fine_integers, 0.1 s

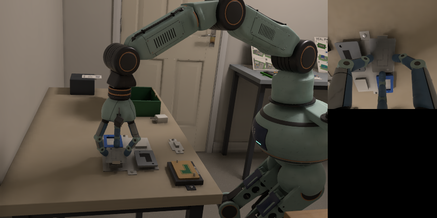R 570 314 42, 1 0 -100, 90 -43 1, 49, tips 0 -32 146, 29 17 147, -28 16 146. Camera 519 1129 439, -8 -95 -32, -100 6 8
57042,31350,4248,26532,16653,182,4859,0,-3151,14634,2893,1719,14663,-2759,1565,14647

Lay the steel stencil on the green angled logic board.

55979,31734,5848,25056,18790,59,3366,0,-2701,14516,2160,1270,14500,-2189,1255,14481
